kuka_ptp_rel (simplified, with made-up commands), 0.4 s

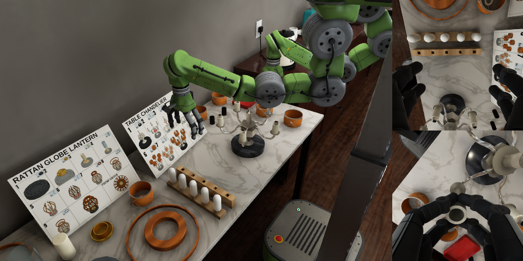R joints -24 -35 68 84 108 165 84, 364 -61 258, -2 3 -100, 70 71 1, 0, tips 20 -5 146, 18 7 146, -18 3 144, -18 -5 145. L joints 35 -9 84 40 116 153 -102, 441 450 327, 0 0 -100, 100 -5 0, 100, tips 18 58 147, 18 -58 147, -18 -58 147, -18 58 147. Torso joints 829. Base. Camera -178 1033 923, 56 -58 -58, -75 -65 -8

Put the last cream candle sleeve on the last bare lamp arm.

R: PTP_REL {A1 -0.28, A2 0.60, A3 -3.07, A4 -0.17, A5 7.53, A6 -8.46, A7 7.83}
L: PTP_REL {A1 0.05, A2 -0.08, A3 0.66, A4 -0.41, A5 -0.33, A6 0.40, A7 -0.38}
L: GRIP(100.5)
SET_torso({t1 -2.4})
